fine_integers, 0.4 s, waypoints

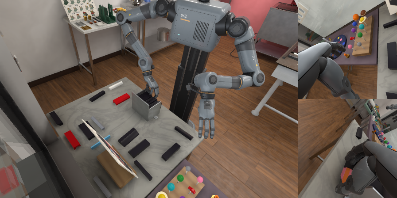R 333 -126 62, 22 -6 -97, 27 96 0, 64, tips 17 6 124, 27 87 125, 6 86 125, -13 40 66. L 512 270 203, -2 16 -99, -92 -40 -4, 96, tips 17 28 115, 31 -121 114, 6 -122 115, -20 -122 112. Base. Camera 1104 291 854, -63 -35 -69, -53 84 6
33272,-12563,6216,3906,28874,-402,6422,1709,613,12368,2725,8730,12486,560,8641,12473,-1308,3985,6621,51178,26954,20333,-25268,16469,1631,9600,1710,2836,11473,3077,-12112,11373,560,-12220,11498,-1958,-12238,11181,0,0,0

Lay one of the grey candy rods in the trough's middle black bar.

31407,-12058,8776,3922,28859,-397,6391,1674,588,12371,2730,8805,12482,560,8635,12391,-1322,4023,6595,51168,26940,20344,-25268,16469,1630,9600,1713,2895,11460,3056,-12113,11375,560,-12222,11493,-1919,-12273,11133,2,0,-1
